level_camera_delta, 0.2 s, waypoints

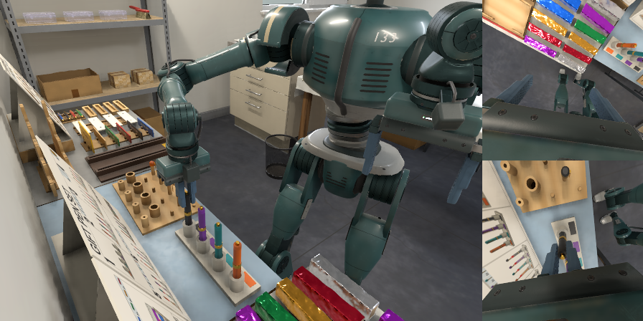R -119 453 584, 0 100 0, 80 0 60, 15. L 260 254 387, 0 100 0, -80 0 60, 110. Base. Camera 1355, 1 51 86, 100 -2 0

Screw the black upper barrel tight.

R500500500500556500493 L500500500 B500500500
